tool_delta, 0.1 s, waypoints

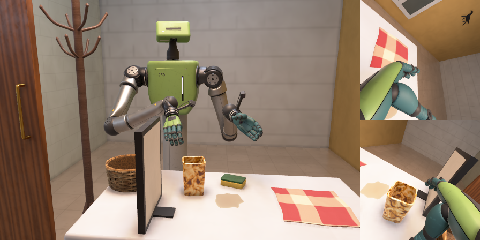R 3 330 1141, 23 94 -26, -8 -25 -97, 96, tips 15 -34 110, 21 126 110, 4 127 112, -13 128 107, -30 122 87. L 269 239 1110, -33 -6 -94, -85 -43 32, 96, tips 15 12 123, 21 -106 124, 4 -106 125, -13 -107 122, -28 -104 102. Camera 1305, 0 19 98, 100 1 0

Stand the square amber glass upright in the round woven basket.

R514524511500501500500t500504502i500497502m500497501r500495503l501498503 L500500500
